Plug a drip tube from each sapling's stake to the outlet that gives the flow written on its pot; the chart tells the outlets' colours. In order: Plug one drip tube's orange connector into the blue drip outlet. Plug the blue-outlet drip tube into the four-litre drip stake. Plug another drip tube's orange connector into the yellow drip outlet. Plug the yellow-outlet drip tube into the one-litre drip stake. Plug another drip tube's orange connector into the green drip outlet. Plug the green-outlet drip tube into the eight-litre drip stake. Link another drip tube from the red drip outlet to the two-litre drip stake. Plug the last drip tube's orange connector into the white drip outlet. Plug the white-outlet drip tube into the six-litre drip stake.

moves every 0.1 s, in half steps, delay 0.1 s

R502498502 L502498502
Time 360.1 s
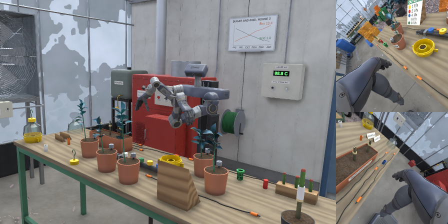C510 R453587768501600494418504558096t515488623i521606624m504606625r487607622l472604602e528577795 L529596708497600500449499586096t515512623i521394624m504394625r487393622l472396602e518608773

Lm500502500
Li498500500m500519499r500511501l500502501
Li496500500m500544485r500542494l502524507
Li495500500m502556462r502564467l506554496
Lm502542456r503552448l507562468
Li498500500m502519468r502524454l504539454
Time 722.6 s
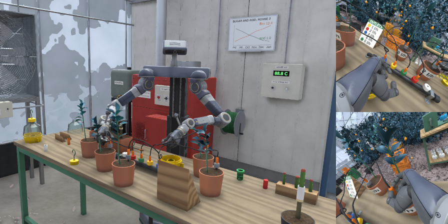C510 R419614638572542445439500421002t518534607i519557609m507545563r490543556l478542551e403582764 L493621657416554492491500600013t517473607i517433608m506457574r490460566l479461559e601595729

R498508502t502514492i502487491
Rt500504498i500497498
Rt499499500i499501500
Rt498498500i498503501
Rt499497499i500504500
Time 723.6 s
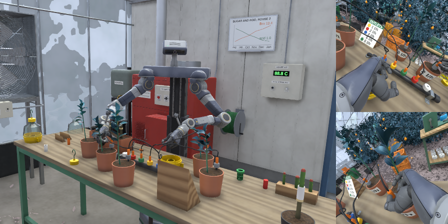C510 R419614638572542444439499421018t518522607i518566608m507544568r490541560l478541554e404582764 L493621657416554492491500600013t517473607i517433608m506457574r490460566l479461559e601595728

Rt498501499m500500505r500500504l501498504
Rt498502499m500500504r500500502l501498503
Rt498503498r500500502l501499503
Rt498504498
R496506501r500500502
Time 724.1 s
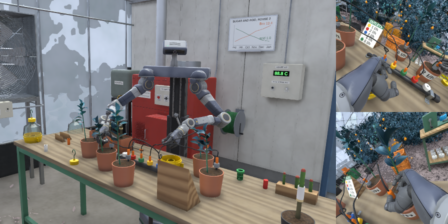C510 R419614638572542444439500421018t518523606i517567608m507544574r490541565l479539559e403582764 L493621657416554492491500600013t517473607i517433608m506457574r490460566l479461559e601595728

R491504506t498504499l500500501
R481500513
R472494519t497504499
R469492520t497504498
R483494515
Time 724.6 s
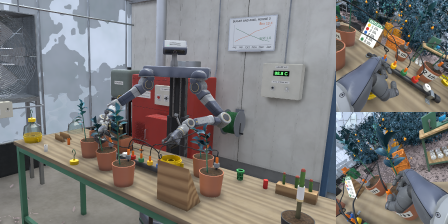C510 R414613640571542444439500421014t515526606i517567608m507544574r490541566l478539560e402582767 L493621657416554492491500600013t517473607i517433608m506457574r490460566l479461559e601596728

Rt502502500
Rt502500501
R504500503
Rt501499501
hold
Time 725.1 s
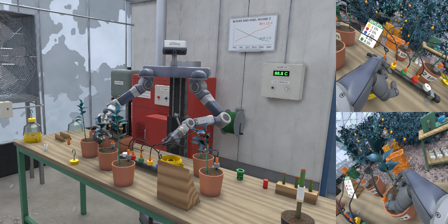C510 R414612641571543445439500421013t517527606i517567608m507544574r490541566l478539560e401582768 L493621657416554492491500600013t517473607i517433608m506457574r490460566l479461559e601596729

hold
hold
hold
hold
hold
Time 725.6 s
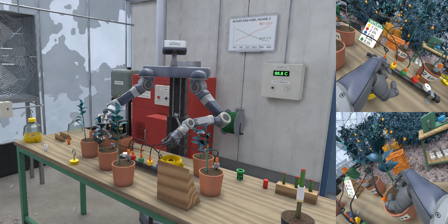C510 R414613641572543445439500421013t517527606i517567608m507544574r490541566l478539560e401582768 L493621657416554492491500600013t517473607i517433608m506457574r490460566l479461559e601596729

R493492517498498498500
R490486531499496496500
R510484533497492495500e493502523
R536486526495490495500
R542492504497492495500
